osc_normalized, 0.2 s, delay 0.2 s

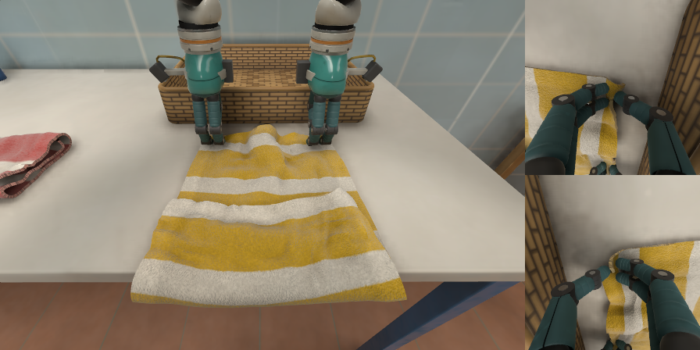R 559 -101 18, 1 -2 -100, -100 -4 -1, 7, tips 0 -12 144, 12 12 145, -12 12 145. L 559 90 18, 0 1 -100, 100 0 0, 5, tips 0 10 143, 12 -12 145, -12 -12 145. Base. Head 0 42. Camera 191 0 247, 74 0 -67, 0 -100 0

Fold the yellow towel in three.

[0.000, 0.000, 0.000, 0.000, 0.000, 0.000, 0.91, 0.000, 0.021, -0.016, 0.000, -0.020, -0.004, 0.000, -0.015, -0.004, 0.000, 0.000, 0.004, 0.000, 0.000, 0.000, 0.84, 0.000, 0.002, 0.008, 0.000, 0.006, 0.000, 0.000, 0.000, 0.000, 0.000, 0.000, 0.000, 0.000, 0.000]
